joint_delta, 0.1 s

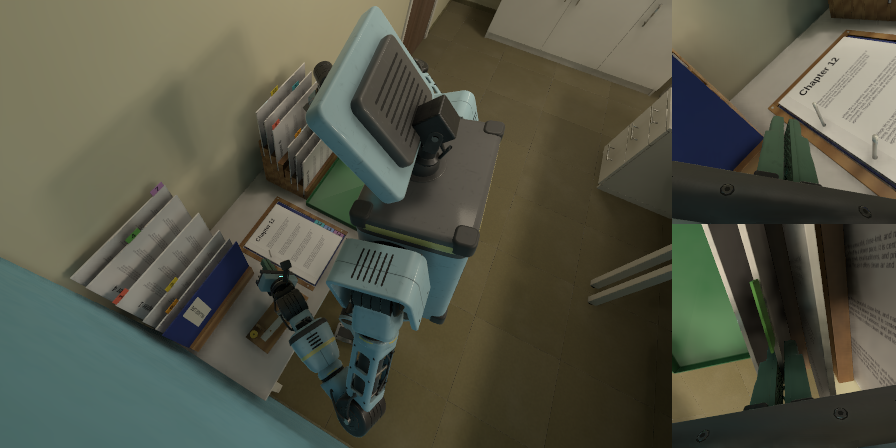R joints 72 65 -58 113 79 -98 -41, 413 -351 222, 1 0 -100, 100 -9 1, 4. L joints -9 39 -13 131 31 -32 138, 372 194 119, 74 -51 -44, -67 -48 -57, 4. Torso joints 498. Base. Camera 61 497 1126, 14 -46 -87, -92 -39 6

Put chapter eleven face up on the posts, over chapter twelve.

R515500509503514480504496 L500500500500500501500503 B500500500
